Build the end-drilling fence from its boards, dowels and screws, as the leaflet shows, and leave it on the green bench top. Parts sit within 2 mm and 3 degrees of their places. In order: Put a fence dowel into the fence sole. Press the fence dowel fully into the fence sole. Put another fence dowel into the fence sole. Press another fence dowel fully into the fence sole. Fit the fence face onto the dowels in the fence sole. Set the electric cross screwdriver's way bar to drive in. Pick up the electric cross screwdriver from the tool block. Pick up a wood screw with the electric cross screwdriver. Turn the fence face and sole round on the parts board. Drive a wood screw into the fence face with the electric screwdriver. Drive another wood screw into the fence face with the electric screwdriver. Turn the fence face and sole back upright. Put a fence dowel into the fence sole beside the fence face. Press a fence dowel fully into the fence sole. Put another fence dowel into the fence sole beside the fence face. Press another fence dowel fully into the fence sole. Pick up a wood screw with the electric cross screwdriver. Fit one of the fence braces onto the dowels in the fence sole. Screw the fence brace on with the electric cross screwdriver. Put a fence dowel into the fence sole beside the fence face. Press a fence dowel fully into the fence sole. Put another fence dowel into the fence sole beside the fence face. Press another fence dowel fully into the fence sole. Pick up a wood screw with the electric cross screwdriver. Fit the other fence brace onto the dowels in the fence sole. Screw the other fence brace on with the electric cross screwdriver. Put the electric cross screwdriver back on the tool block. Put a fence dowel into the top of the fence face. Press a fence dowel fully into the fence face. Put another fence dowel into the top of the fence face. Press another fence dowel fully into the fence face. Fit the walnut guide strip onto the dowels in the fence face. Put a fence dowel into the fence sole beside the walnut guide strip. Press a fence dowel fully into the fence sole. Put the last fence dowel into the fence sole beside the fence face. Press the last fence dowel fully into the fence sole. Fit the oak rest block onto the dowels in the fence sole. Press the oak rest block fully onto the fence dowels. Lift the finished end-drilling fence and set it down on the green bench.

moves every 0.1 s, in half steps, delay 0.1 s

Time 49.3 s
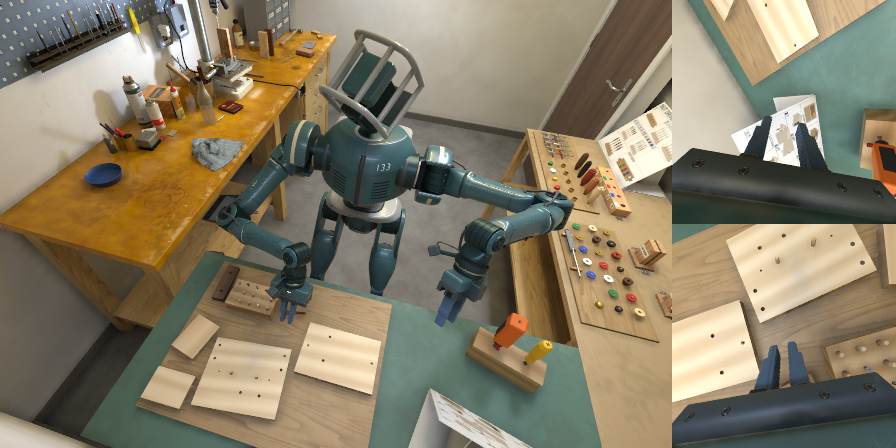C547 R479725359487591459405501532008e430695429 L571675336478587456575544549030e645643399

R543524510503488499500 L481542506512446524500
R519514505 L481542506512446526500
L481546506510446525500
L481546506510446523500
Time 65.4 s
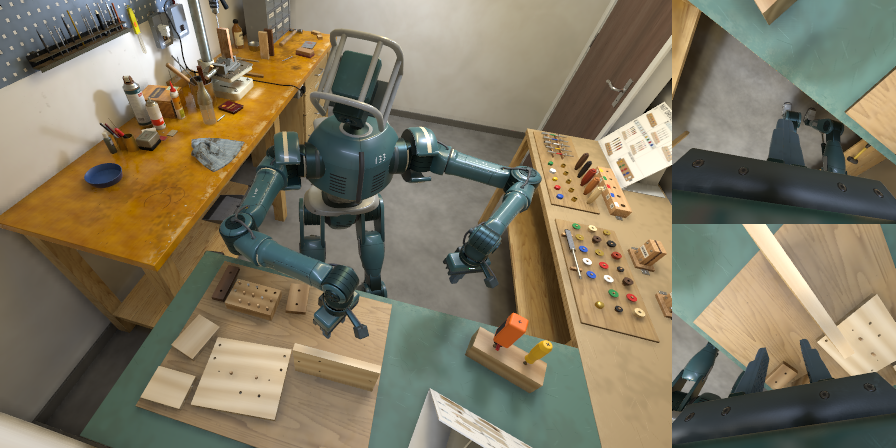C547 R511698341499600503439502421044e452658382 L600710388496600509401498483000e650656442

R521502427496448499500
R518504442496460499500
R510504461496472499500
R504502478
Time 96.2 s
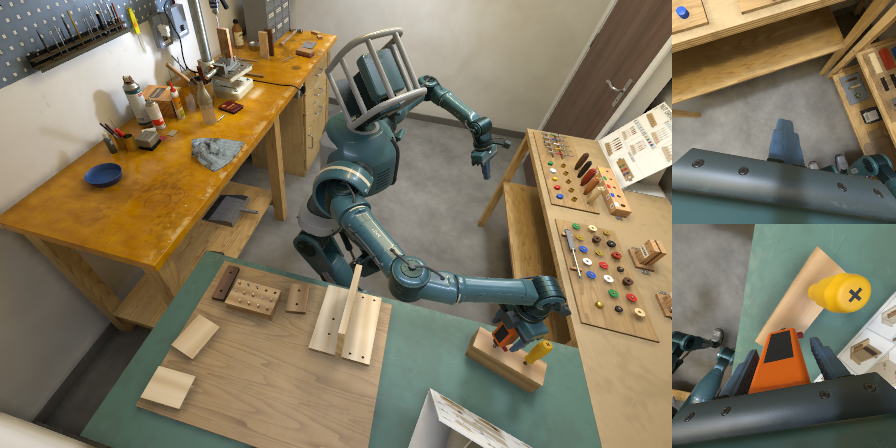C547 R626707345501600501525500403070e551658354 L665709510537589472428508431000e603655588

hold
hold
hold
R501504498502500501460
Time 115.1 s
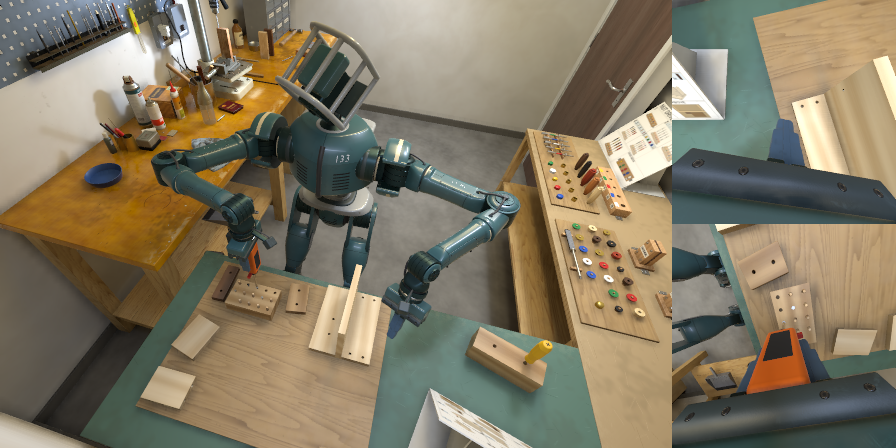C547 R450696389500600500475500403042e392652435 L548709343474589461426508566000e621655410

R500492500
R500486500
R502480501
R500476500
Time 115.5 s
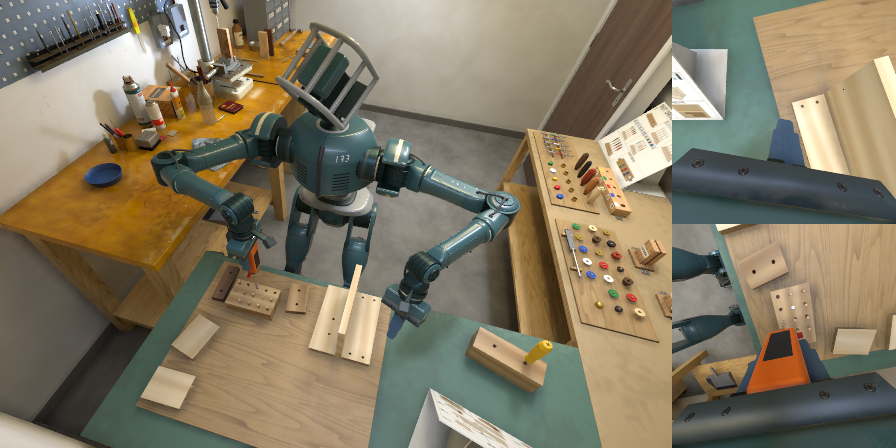C547 R450694389500600501475501403042e392651435 L548709343475589461426508566000e621655410

R500474500
R500474500
R500472500
R501470498
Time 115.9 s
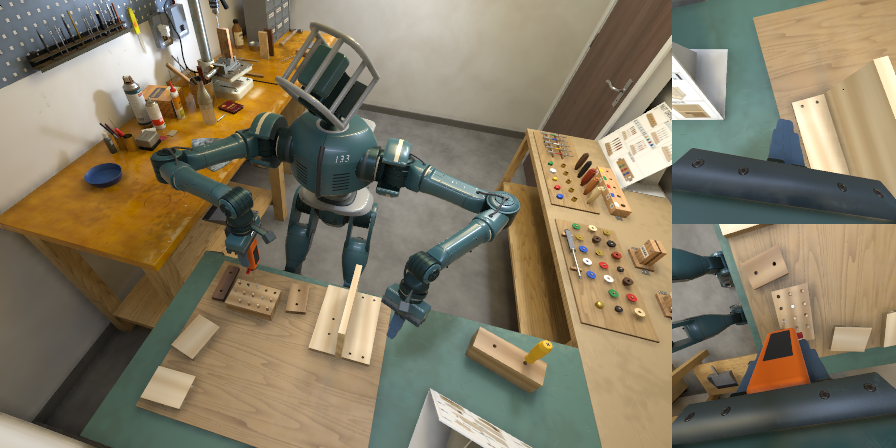C547 R450690389500600501475500403042e392649435 L548709343475589461426508566000e621655410

R500470500
R500472500
R500476500
R500486500
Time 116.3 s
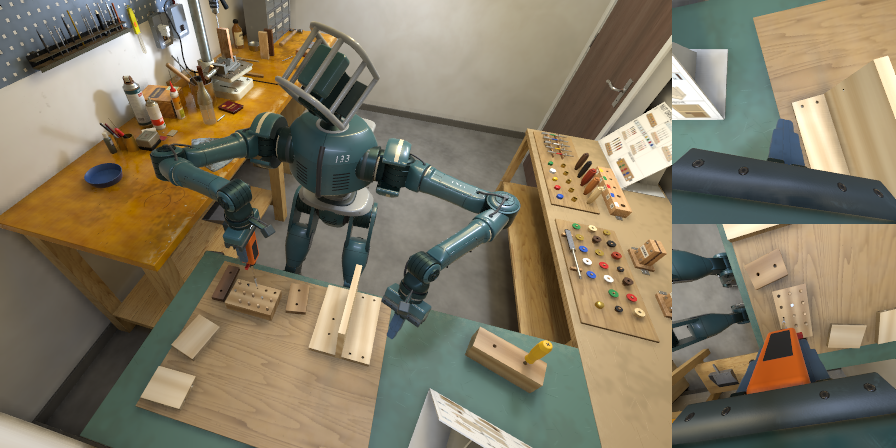C547 R450683389500600500475500403042e393646435 L548709343475589461426508566000e621655410

hold
R500498500
hold
R500496500498500499500
R496482500492500499500
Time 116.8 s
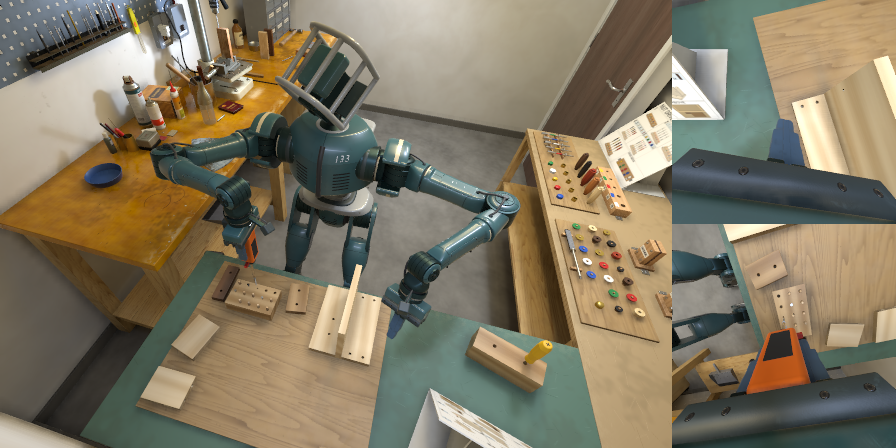C547 R450682389500600500475500403042e393646435 L548709343475589461426508566000e621655410

R489464502483500500500
R480442503470500499500
R474426505461500500500
R472424506458500499500
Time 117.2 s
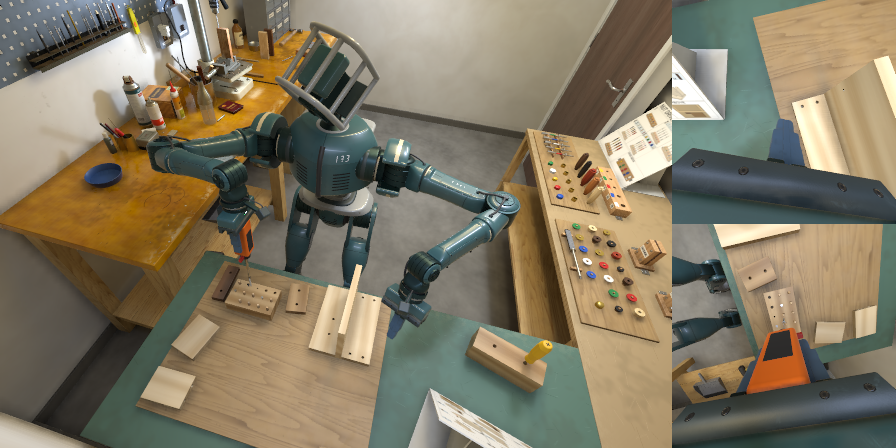C547 R447673389500599484475484404042e390643439 L548709343474589461426508566000e621655410

R470432506458500499500
R477450504464500499500
R484466503475500499500
R494484500487500499500
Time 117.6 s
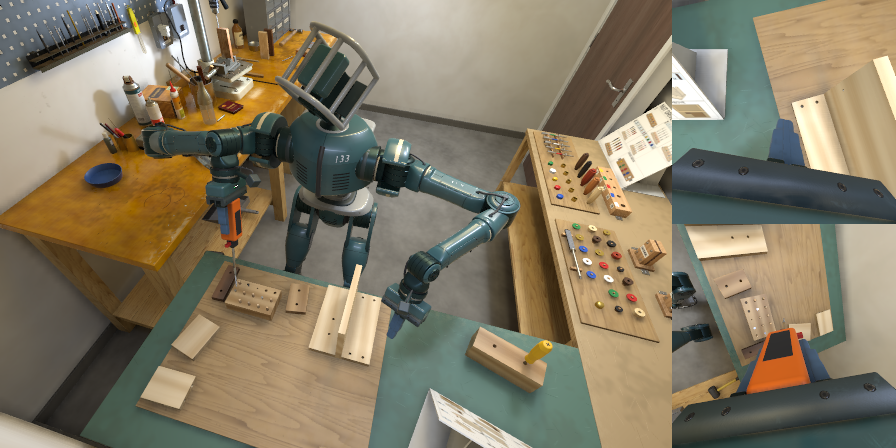C547 R441661391500590456475458413042e383641451 L547709343474589461426508566000e621655410

R498494499
hold
hold
L500498500
R500490500e500486504 L500492500e500492500
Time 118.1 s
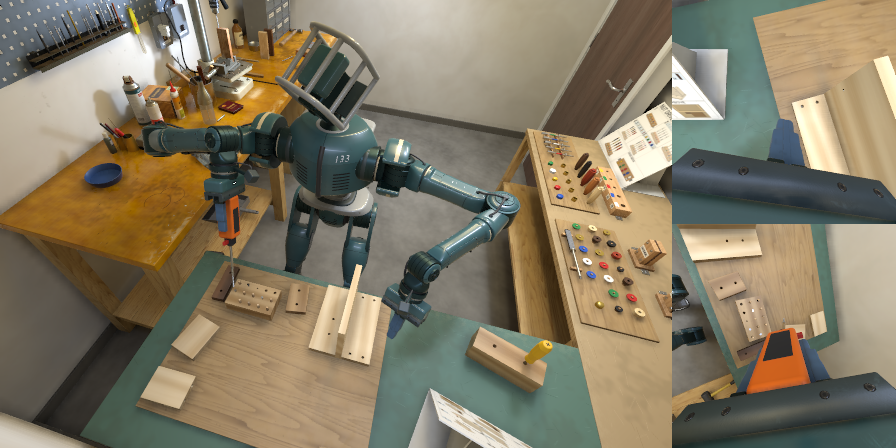C547 R440660390500589454475455414042e382641453 L548709343475589461426508566000e621655410

R500478500e500472504 L500478500e500478500
R501462503e500462500 L500464500e500466500
R501450503e501456498 L500454500e500458500
R499446502e503452499 L502448501e500456500
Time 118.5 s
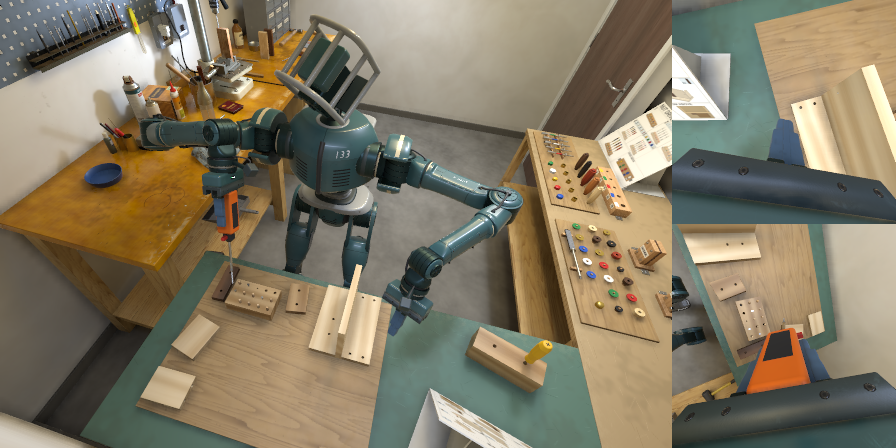C547 R441654391500589454475455414042e382636453 L547703342474589461426508567000e621651410

R500452500e502454501 L502452501e500456500
R500458500e500458500 L500458500e500460500
R500458500e501458498 L498460499e500458500
R500456500e500456500 L500458500e500456500
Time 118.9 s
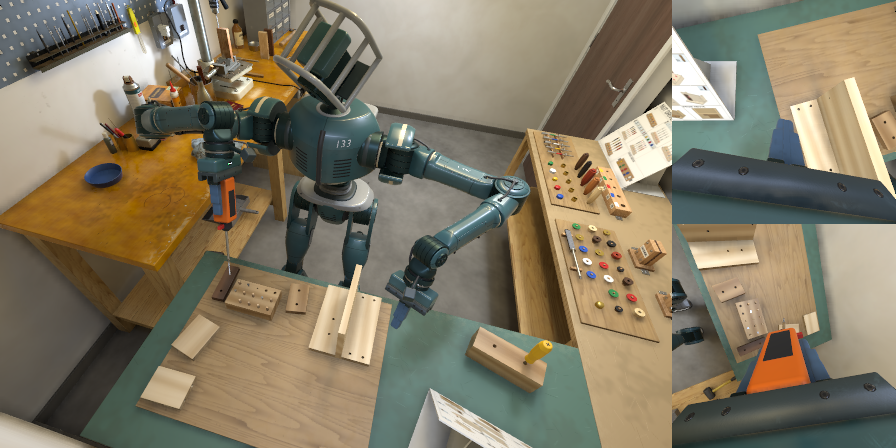C547 R441644391500589454475455414042e382626453 L548693342474589461426508567000e621641410

R500456500e500456500 L500458500e500456500
R499454502e500456500 L499458502e500456500
R499456502e500456500 L500458500e500456500
R502464501e499458502 L500466500e500458500
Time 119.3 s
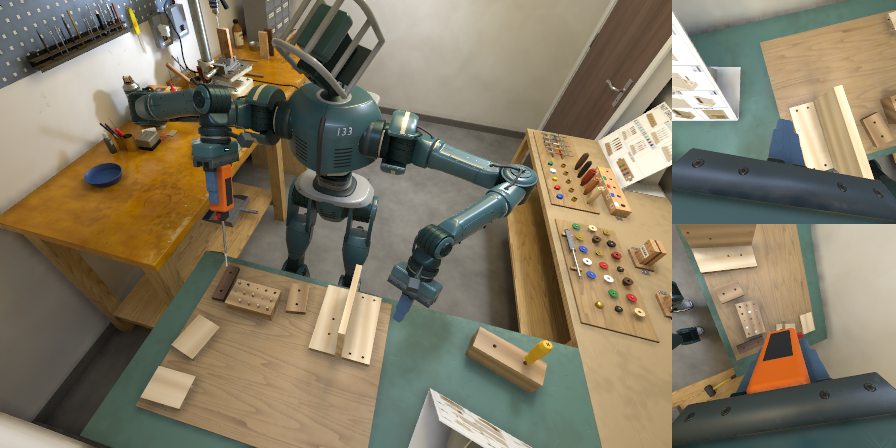C547 R440633391500589454475455414042e382615453 L547683343474589461426508566000e621629410

R502480501e499472502 L502480501e500472500
R500492500
L500500500
hold
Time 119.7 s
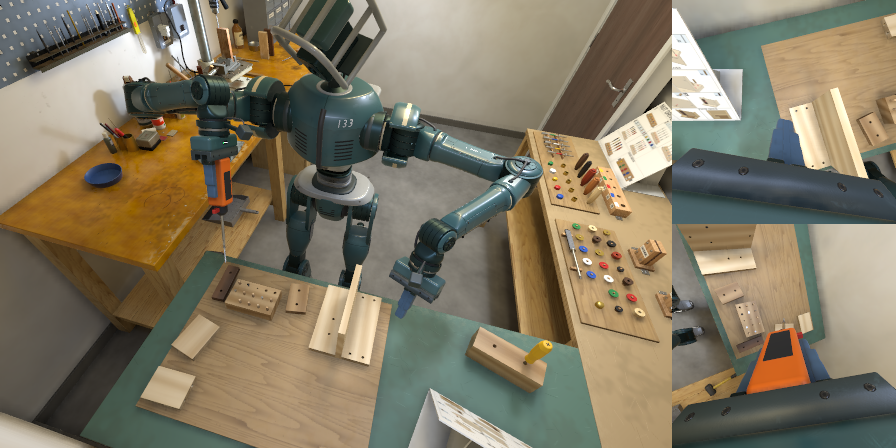C547 R440631390500589454475455414042e382611453 L548680343475589461426508566000e621626410

hold
hold
B499501503
B496504513
B491508529
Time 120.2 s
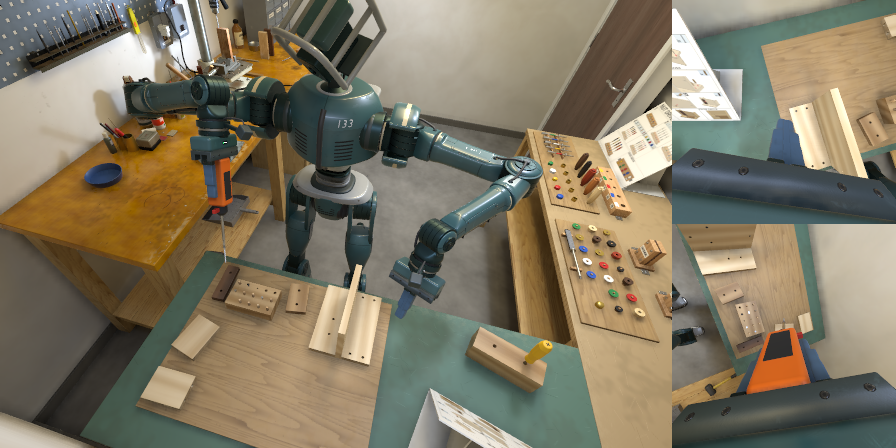C547 R441631390501589454476455414042e382611453 L548680343475589461426508566000e621626410

B486513544
B482517556
B479519565
B478520570
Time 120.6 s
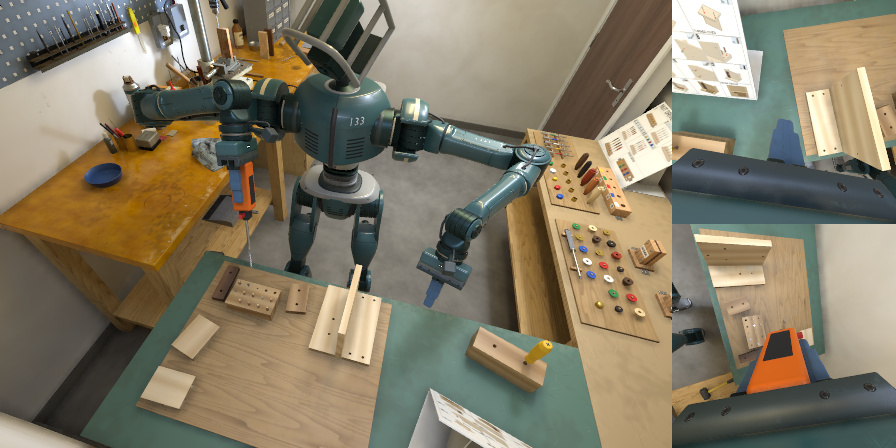C547 R462631386507589454488455411042e398611438 L575680355481589458417508555000e641626436

B478520570
B479519567
B481517560
B485513548
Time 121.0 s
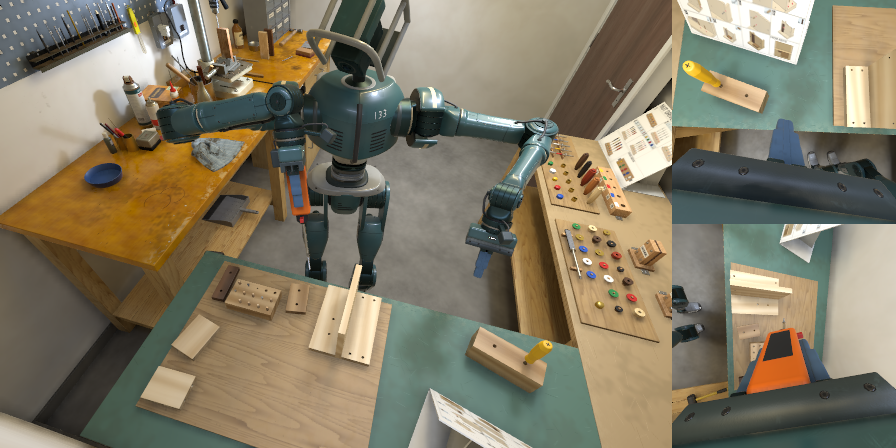C547 R491631386515589456505455411042e415611426 L608680376488589455408508539000e655626463

B489509534
B494505518
hold
hold
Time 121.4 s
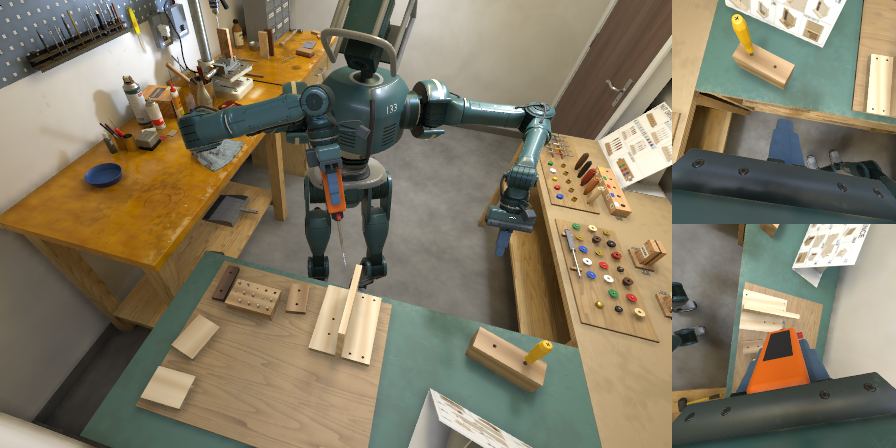C547 R507631389520589458514455412042e427611420 L624680391493588454404508528000e662626483

hold
hold
hold
hold
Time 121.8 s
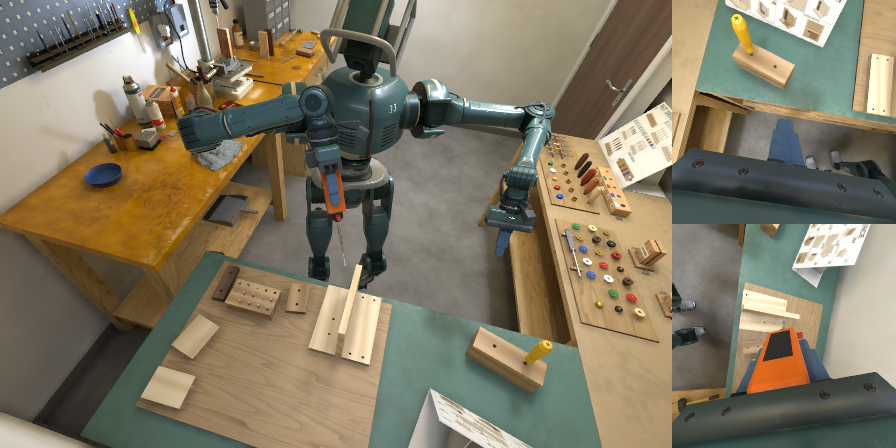C547 R506631388520589458514455412042e427611420 L624680391493589454404508529000e662626483

hold
R484490492 L490504503505498508540
R465482480 L479508505510494519540
R438480461 L464512505518490532540
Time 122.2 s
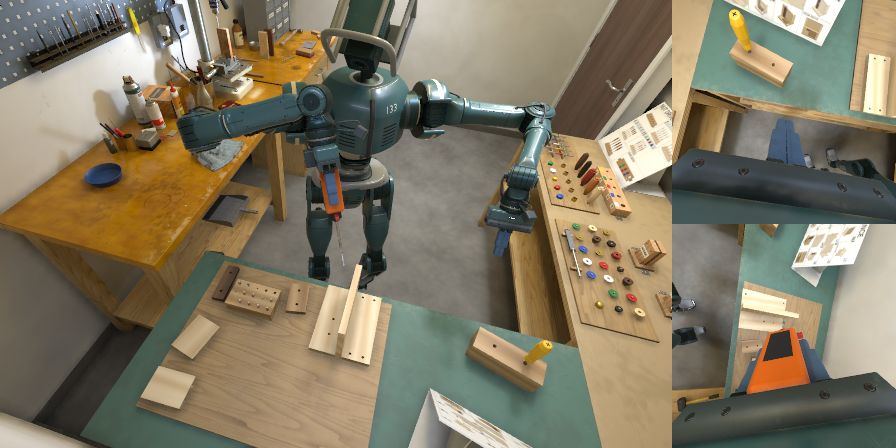C547 R504630387520589458514455412042e426611421 L623681391490589456404503528004e662626483

R415482448 L452514508524486543536
R402490442 L445516509529484547500
R401498441 L445516509531484548500
R402510442 L447514510534482547500
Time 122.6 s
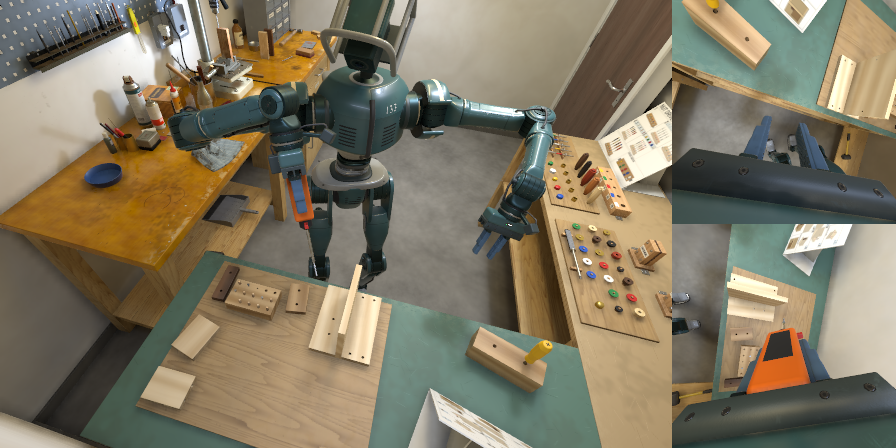C547 R483627375521589459514455412042e415617429 L611684393462589473407464512044e661628477

R410518444 L449514511534482545500
R432522459 L450512509535482543500
R456520475 L452512509538482542500
R479510488 L453510510540482541500
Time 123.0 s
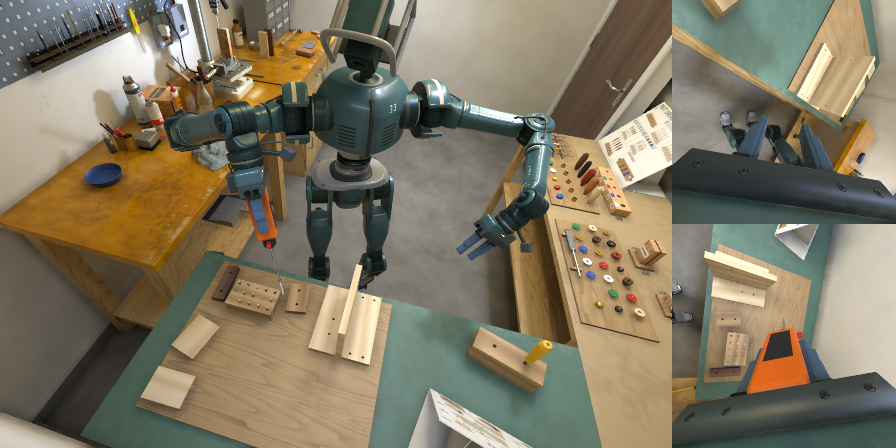C547 R469631366521589458514455412042e411620433 L601687395440579487421439490044e659630473

L456510509541482539500
L457510507541482539500
L457510507543482538500e488524476
R501498503 L459508508546482537500e487522473
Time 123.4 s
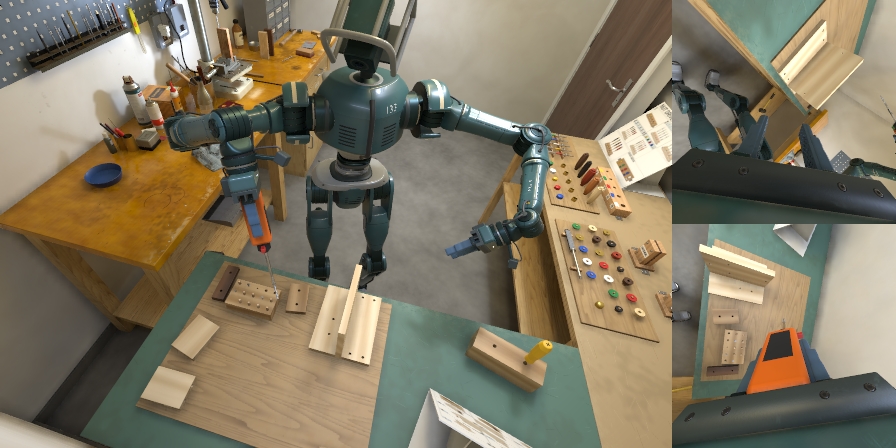C547 R467632365521589458514455412042e410621434 L592689396420561500445427459044e657635467

Re499494504 L459508506547484535500
L460508504545484534500
L462508505546484532500
L462508505548486531500
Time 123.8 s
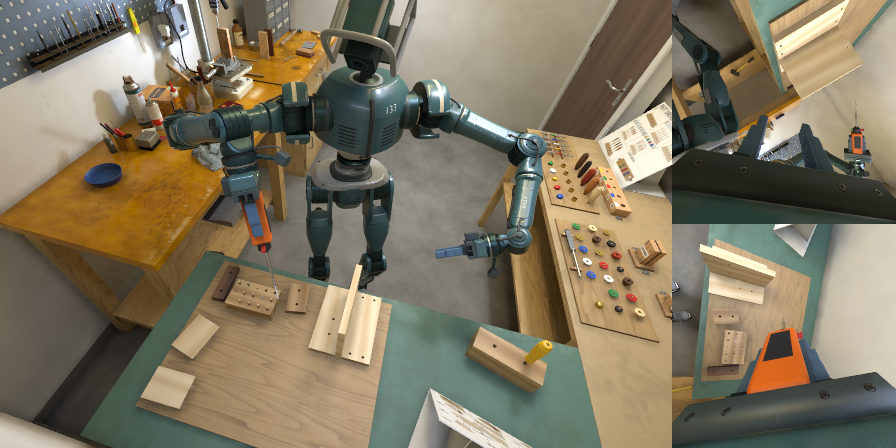C547 R467632365521589458514455412042e410620435 L583691398407537506470436429044e654641462

R500498500 L462508505548486531500
L464508504548486531500
L467508502550488532500
L466508500550490532500
